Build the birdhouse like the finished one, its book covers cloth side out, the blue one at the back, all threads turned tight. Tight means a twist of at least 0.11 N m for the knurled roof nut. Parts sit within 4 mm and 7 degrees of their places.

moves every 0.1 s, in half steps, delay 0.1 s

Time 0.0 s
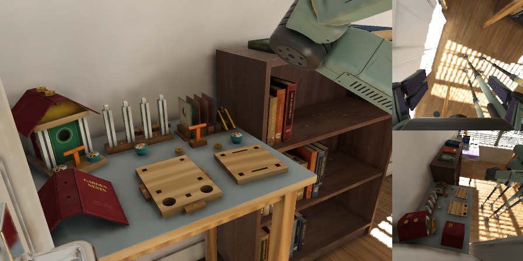C525 R555545293500600500566500575120e546515377

hold
B501502499
B505506495
B510512489
B515518484
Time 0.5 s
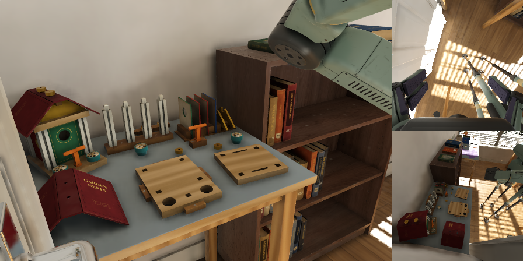C525 R552545294500600500567500574120e544514378

B519524479
B523529474
B527533470
B530536468
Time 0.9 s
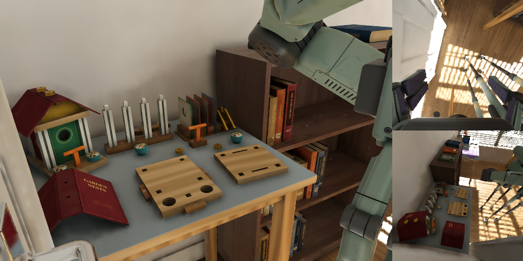C525 R536545299500600500572500569120e535514384

B532538466
B533540464
B534541462
B534541463
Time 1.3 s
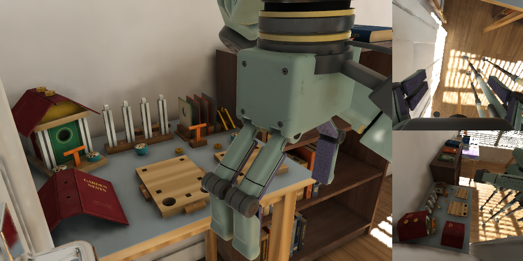C525 R515545309500600500579500561120e522515394

B534540464
B532539465
B529535469
B526532472
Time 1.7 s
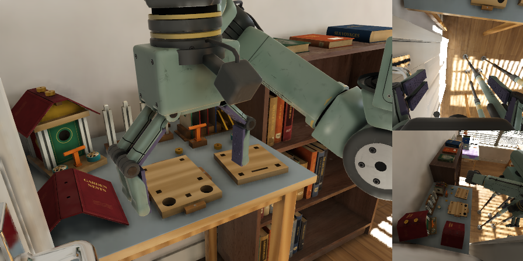C525 R495545321500600500585500553120e511515405

B522527475
B519523479
B514518484
B509512490
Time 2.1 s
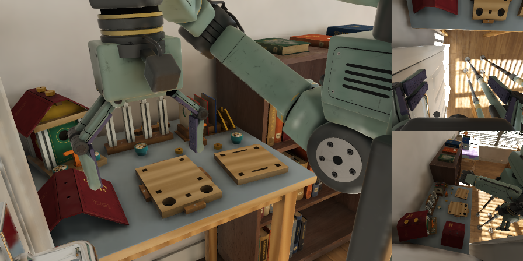C525 R483545330500600500588500547120e505515412

B505506495
hold
hold
hold
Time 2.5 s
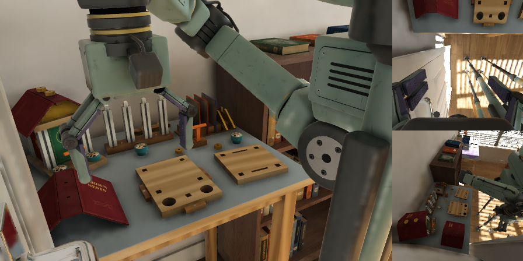C525 R482545331500600500588500547120e504515413

hold
hold
E504500
E524499
E554497
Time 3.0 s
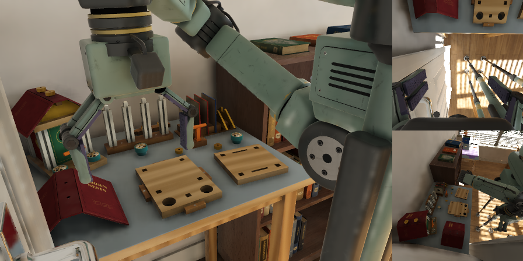C525 R482545331500600500588500547120e504514413

E580496
E588496
E573496
hold
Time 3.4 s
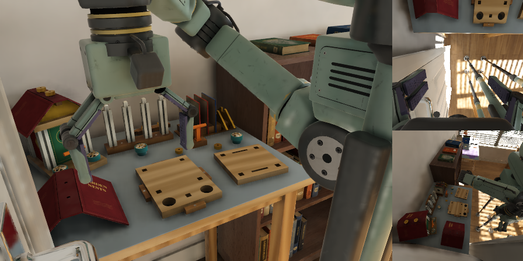C525 R482545331500600500588500547120e504515413

hold
hold
hold
hold
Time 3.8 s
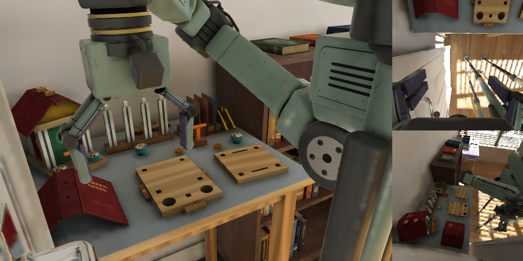C525 R482545331500600500588500547120e504515413

hold
hold
R490502525500510500460
R477506554500520500460
R465510585500530500460
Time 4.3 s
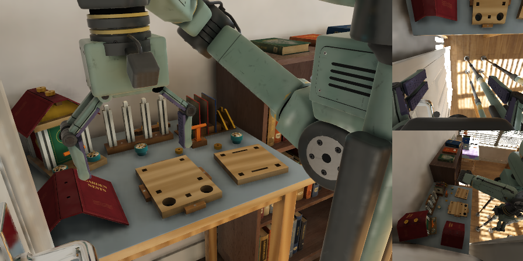C525 R479546336500600500592500540117e507516416

R457512603500536500460e570510554
R453512614500540500460e583498550
R455510613501540502460e571502539
R453512614501542502460e556510531
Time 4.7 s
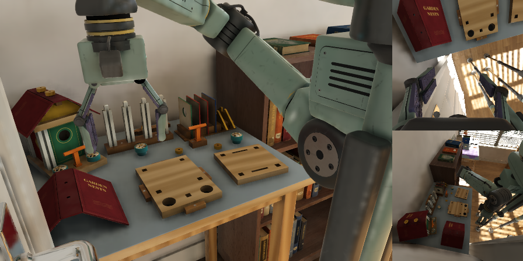C525 R471548356500600499599500517088e518517425

R451512618500542500460
R451512618503542500468
R451512615503542500500
R453512614501542502500
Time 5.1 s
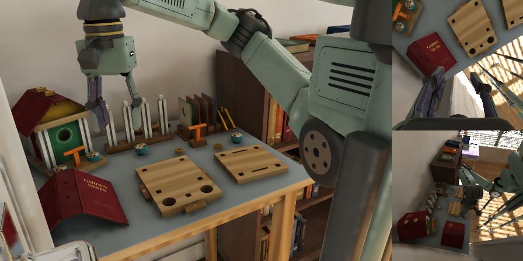C525 R461551381501600500599499486052e529521431

R451512615501542502500
R451512615503542500500e505504503
R451512615503542500500e497502500
R450512614501542502500e489500496
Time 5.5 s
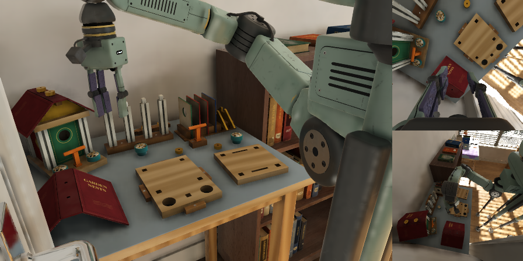C525 R450554409501600499588499453042e531523433

R450512614501542502500e482502494
R450512614503542503500e471502491
R450512617504542502500e461504486
R450512611503540500500e448504479
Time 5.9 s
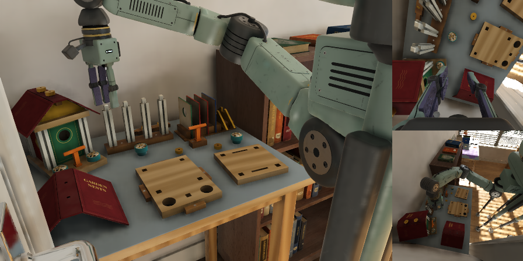C525 R441556431500600499572499431042e527524432

R450512611503540500500e438504471
R457514595503534503500
R467518573503528503500
R480520541504516502500
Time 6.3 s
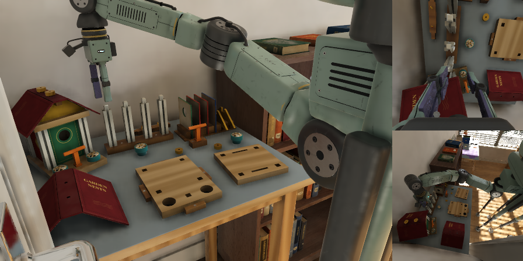C525 R432559452500600498551498414043e515525426

R487518519
R492510507503502500500
hold
hold
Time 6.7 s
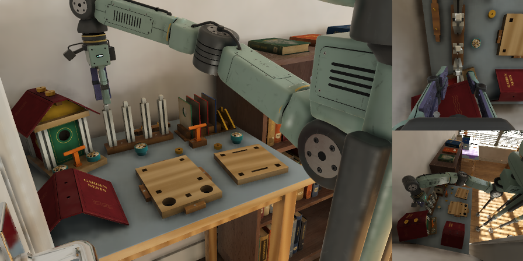C525 R430562457500600500546500411042e510527424

hold
hold
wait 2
R500506497
R500516497
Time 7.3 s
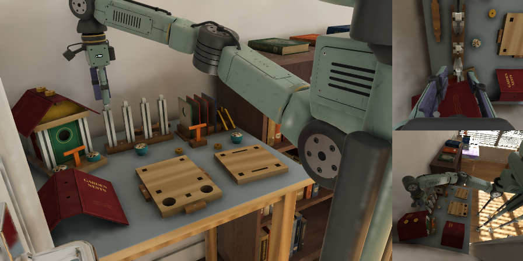C525 R430563456500600500546500411042e511527425

R500532500
R501546502
R500552500
R500548500e516516513
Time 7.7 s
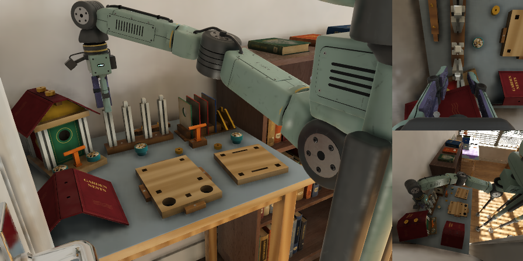C525 R430570456500600500546500411042e512531427

R500536500e512510508
R500522500e505512506
R500510500e503508503
hold
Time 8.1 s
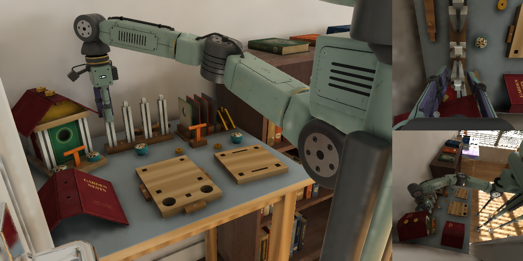C525 R430577456500600500546500411043e514534429

hold
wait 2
R500500500500500500460
R500500500500500500460
R500500500500500500460
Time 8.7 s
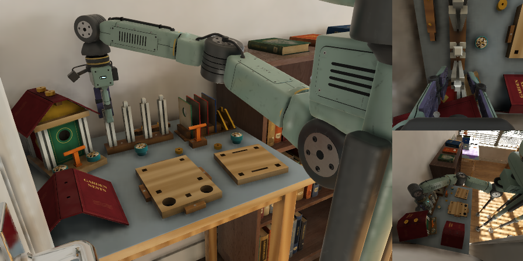C525 R430577456500600500546500411038e514534429

hold
hold
hold
hold
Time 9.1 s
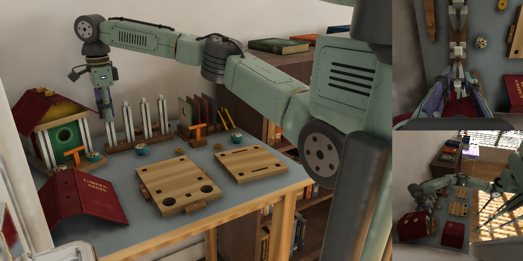C525 R430577456500600500546500411024e514534429

hold
R500492500
R500474500
R506452492500492500500
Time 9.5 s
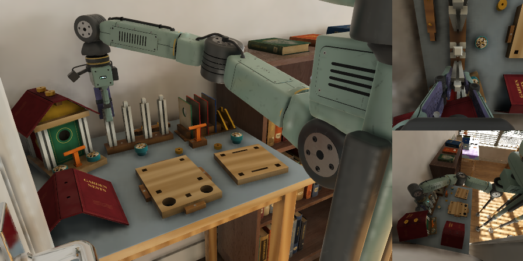C525 R430576456500600500546500411023e514533429

R516434479500478500500
R530440464500458500500
R545462445500436500500e559480523
R557484435499420498500e573490530
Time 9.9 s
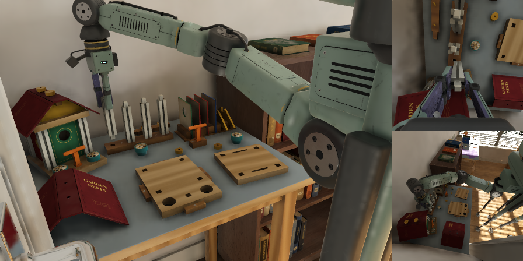C525 R433565452500600501560501420023e517529429

R561500429497416497500e569504528
R559510428496416498500e563506525
R558516429497418497500e564494516
R559516431499418498500e557498514
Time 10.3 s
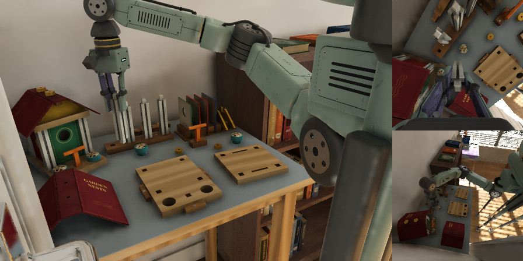C525 R447564436500600501597500475023e536527436

R559516428499418498500e550514515
R553518436496424498500e543508510
R544522447497436497500e539492503
R531524463499456498500e528494502
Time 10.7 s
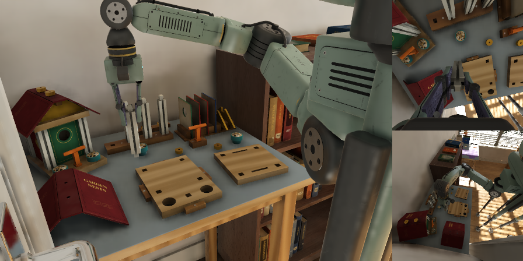C525 R459567422500600500595500530023e546527438

R519524479499474498500
R508516491497488500500
hold
R500500500
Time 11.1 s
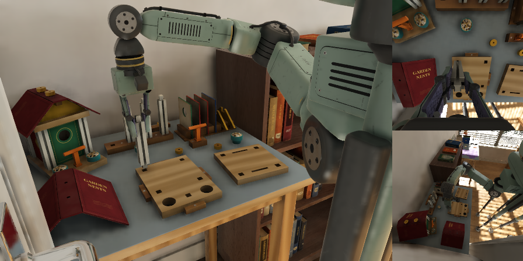C525 R462571418500600500589500546023e548529438

hold
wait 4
R500502500
R497508500
R496510501
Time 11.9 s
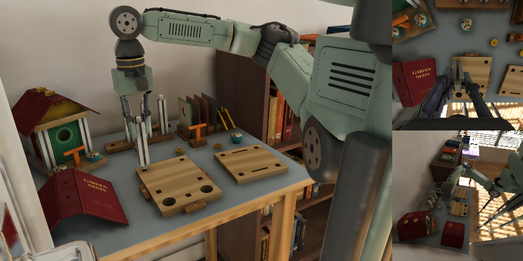C525 R462572418500600500589500546023e548529439

R498510501
R500512500
R500512500
R500512500
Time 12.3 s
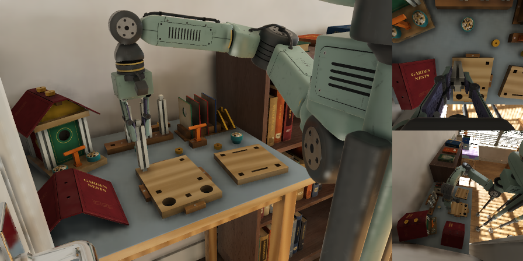C525 R462574418500600500589500546023e548530439

R500512500
R500512500
R500510500
R500506500
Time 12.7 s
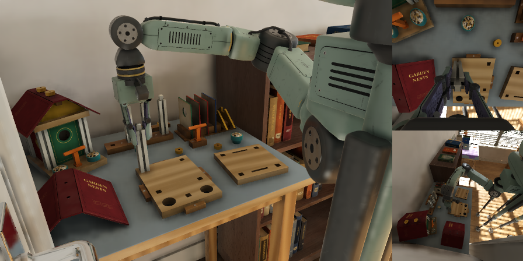C525 R462577418500600500589500546023e548532439

R500506500
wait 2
R498504501500500500533
hold
R498502501
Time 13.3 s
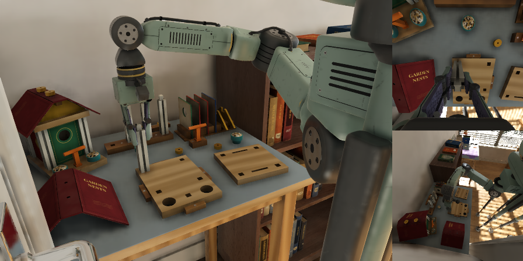C525 R462577418500600500589500546024e548532439

R500496500
R502478499
R500462500
R500444500e497466490
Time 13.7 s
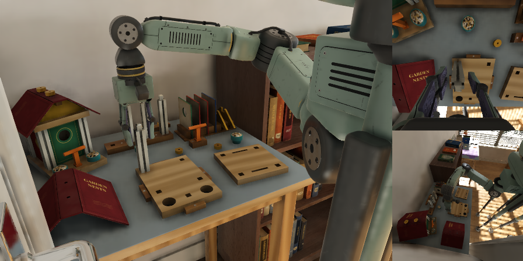C525 R462574418500600500589500546055e548530439

R500436506
R490454538
R482486571
R478536588e491520505
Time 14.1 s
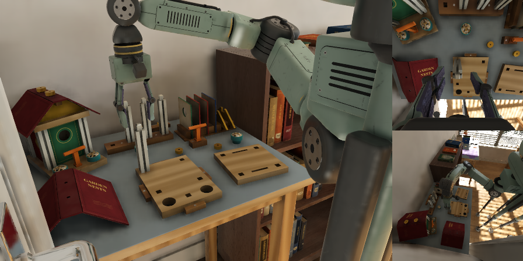C525 R461564421500600500589500546056e547526437

R479576586
R480596578
R482596571
R486584557e494542508
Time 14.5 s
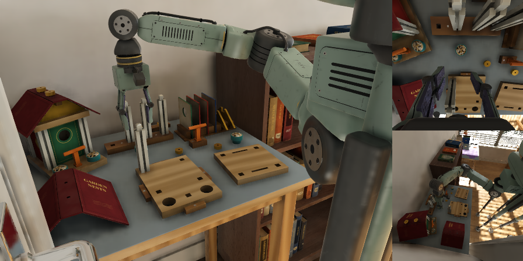C525 R456576439501600499589500546056e545533439

R491570542e497530505
R495550525
R498532510
R500516503
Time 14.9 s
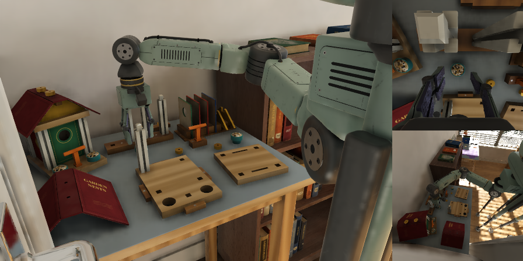C525 R454592448500600499589500546056e543542441

hold
R500500500
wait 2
R499504498
R499510498
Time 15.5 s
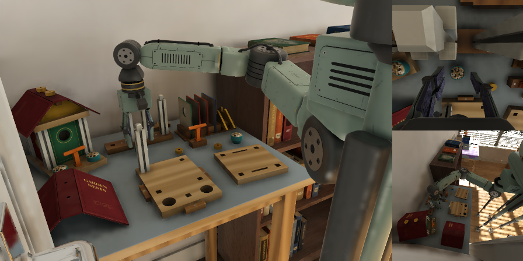C525 R454593449500600500589500546056e544542441

R500520500
R500526500
R500524500
R500516500
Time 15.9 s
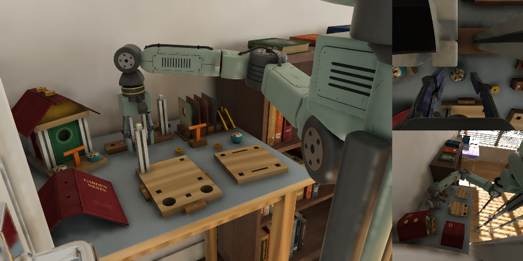C525 R454598448500600500589500546056e544545441

hold
hold
R500500500
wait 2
R500500500500500500460
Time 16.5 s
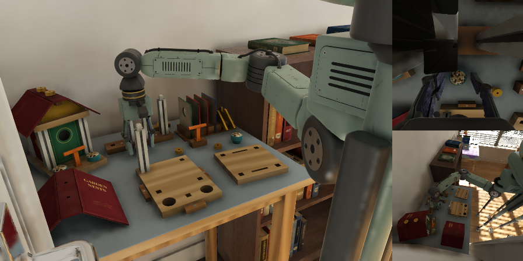C525 R454599448500600500589500546056e544545441

R500500500500500500460
R500500500500500500460
R500500500500500500460
R500500500500500500460
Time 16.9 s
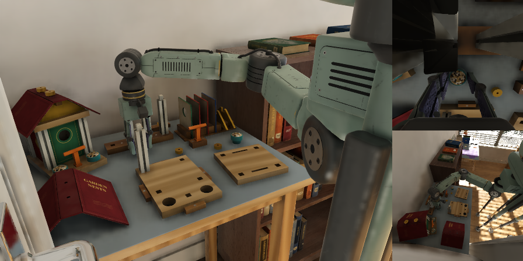C525 R454599448500600500589500546038e544545441

hold
hold
hold
R500498500
R500494500
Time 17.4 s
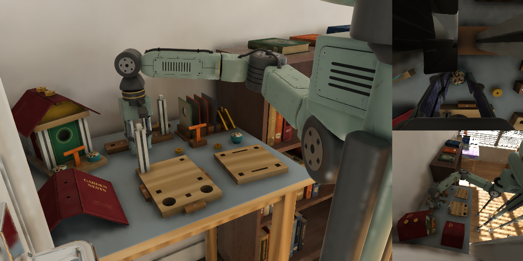C525 R454599448500600500589500546037e544545441

R503474495
R507446486e505466496
R512418474
R517398459
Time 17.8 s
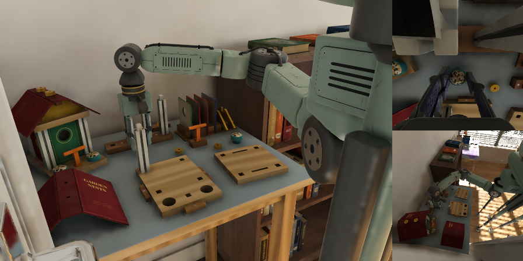C525 R455593447500600500589500546037e544542441

R521390451e509444489
R522390449e507440486
R526394441e508442485
R531404429e514448485
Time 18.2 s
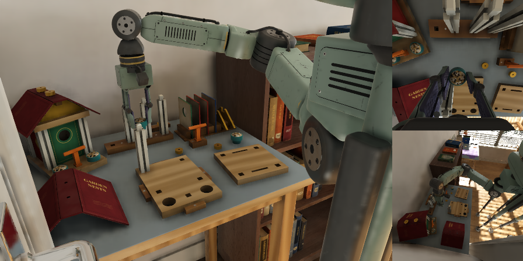C525 R459568436500600500589500546037e548528438

R536430413e518458487
R543468397e523476493
R547508392e526492499
R543542397e522506505
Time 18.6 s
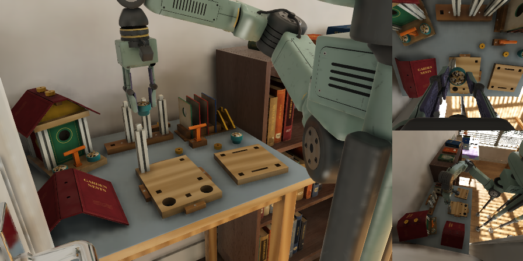C525 R468556417500600501589500546037e553521436

R538570406e516518507
R535588418
R533596424
R533598424
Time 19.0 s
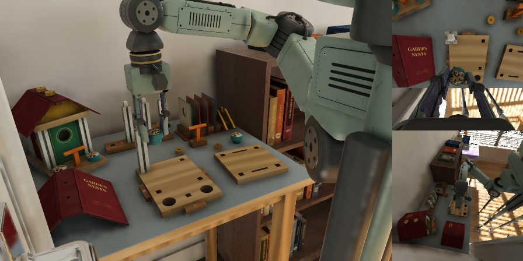C525 R476572398500600501589500546037e555526438

R528588434
R522576449e491518505
R514554467e491512502
R508538482
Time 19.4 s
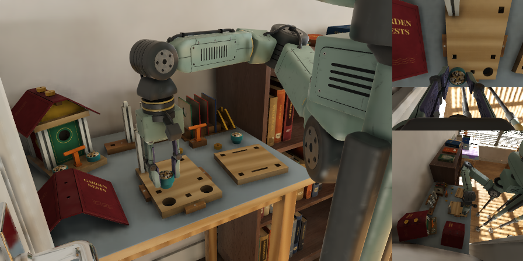C525 R481588386500600500589500546037e554530439

R502520493
R500508500
hold
hold
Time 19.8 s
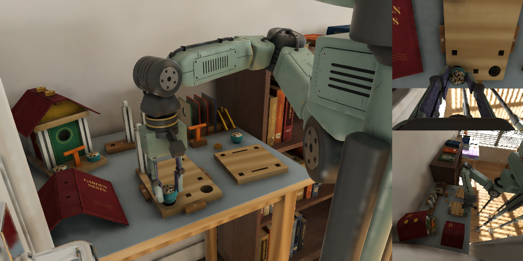C525 R482593384500600500589500546037e553532440

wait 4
R500502500
R499506498
R499508498
R497510500
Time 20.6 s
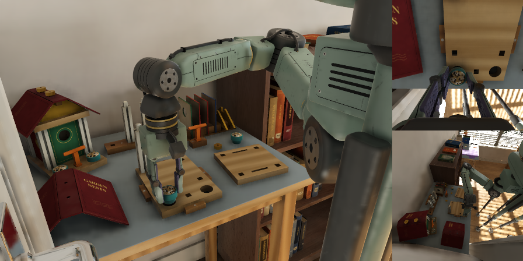C525 R482594384500600500589500546037e553532440

R500512500
R500512500
R500512500
R500512500
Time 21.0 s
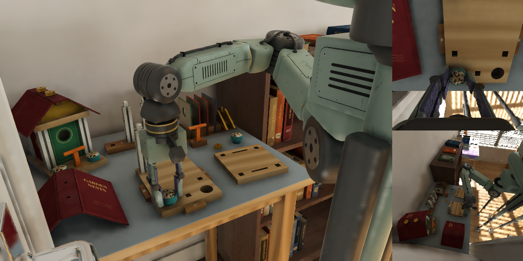C525 R481597384500600500589500546037e552534440

R500512500
R500510500
hold
hold
R500502500500500500519
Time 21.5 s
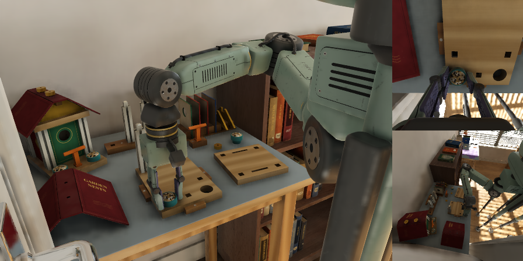C525 R481598384500600500589500546037e552535440

hold
R500500500
R500494500
R500480500
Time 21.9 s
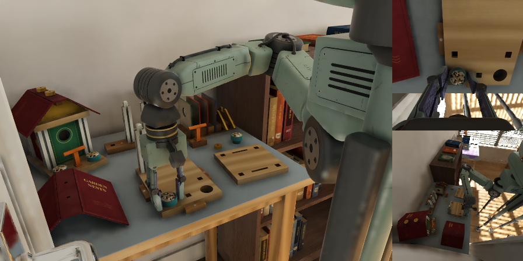C525 R481598384500600500589500546051e552534440

R505466506500496500500
R523460539499480498500
R543462574497460497500
R558478598496446495500e605534502
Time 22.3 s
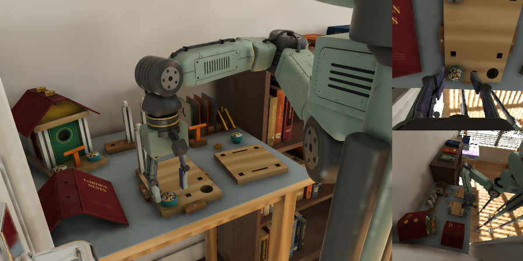C525 R483592387500600500586500552056e556534440

R563492607496438495500e607540495
R567498611496434495500e606516483
R566500614498434494500e597484472
R568498616499436493500e583472468
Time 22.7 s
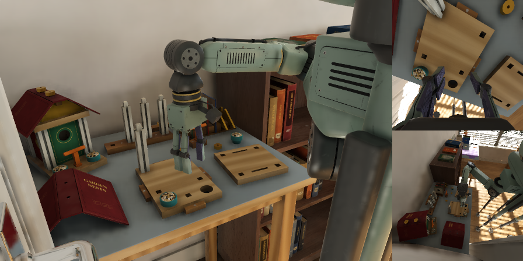C525 R498589412504600497551501586056e584539437

R568498616500434494500e575466465
R568500616500434494500e562476468
R568498616502434493500e548472470
R566498614502434493500e539482475
